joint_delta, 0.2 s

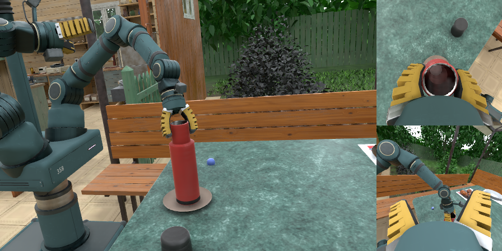R joints 16 -15 -5 128 74 69 41, 411 -205 523, 54 84 -7, 80 -49 34, 87. L joints -14 51 16 85 -21 32 154, 622 -128 232, 23 -45 -86, -89 -46 0, 53. Torso joints 99. Camera 848 -947 496, -23 93 -28, 97 21 -10

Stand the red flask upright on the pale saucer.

L500500500500500499500531
